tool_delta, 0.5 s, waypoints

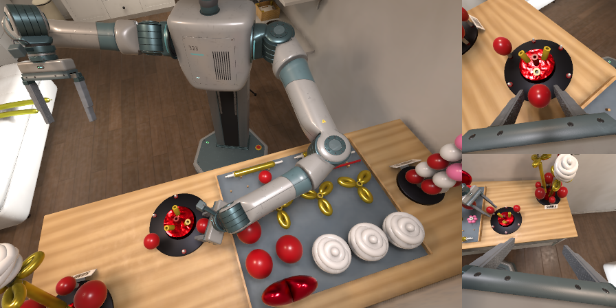R -532 486 447, 1 87 -50, -100 0 -2, 128. L -156 820 190, -50 86 11, 25 2 97, 78. Base. Camera 882, -5 85 52, 100 6 0

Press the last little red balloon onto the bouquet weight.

R500500500 L491520430497500504500 B500500500
